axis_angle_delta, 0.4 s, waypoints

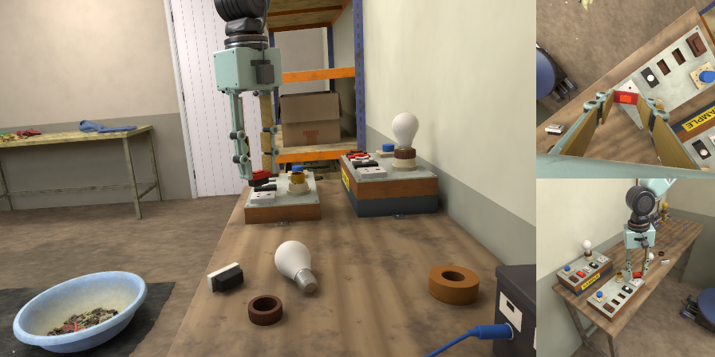R 545 733 122, -1 -2 -100, 70 71 -2, 52. Base. Camera 636 -70 294, -8 97 -25, 99 6 -9

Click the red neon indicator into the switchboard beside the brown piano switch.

position: 0.5 10.8 -0.1; rotation: 0.03 -0.02 -1.00 31.2; gripper: 4.3
base: 0.0 0.0 0.0
